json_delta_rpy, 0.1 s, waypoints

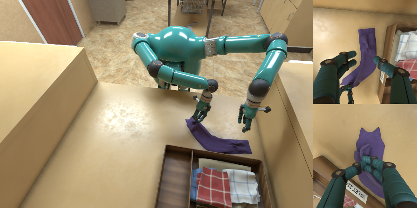R 433 202 62, 31 -14 -94, -65 69 -32, 0, tips 0 -3 142, 12 1 144, -12 3 144. L 491 418 162, 13 7 -99, 99 -1 13, 39, tips 0 29 146, 12 -28 147, -12 -28 147. Base. Camera 1010 120 878, -62 -17 -77, -22 98 -5

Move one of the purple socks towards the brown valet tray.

{"right": {"position": {"x": -10.5, "y": 7.0, "z": -19.5}, "rotation": {"roll": -0.3, "pitch": -0.8, "yaw": 0.0}, "thumb": {"thumb_x": 0.0, "thumb_y": 14.4, "thumb_z": -8.2}, "index": {"index_x": 0.0, "index_y": -10.0, "index_z": -5.2}, "middle": {"middle_x": 0.0, "middle_y": -11.9, "middle_z": -6.0}}, "left": {"position": {"x": 0.2, "y": 0.4, "z": -0.1}, "rotation": {"roll": 0.5, "pitch": 0.2, "yaw": -0.4}, "thumb": {"thumb_x": 0.0, "thumb_y": -0.5, "thumb_z": -0.1}, "index": {"index_x": 0.0, "index_y": -0.4, "index_z": -0.1}, "middle": {"middle_x": 0.0, "middle_y": 0.5, "middle_z": -0.1}}}
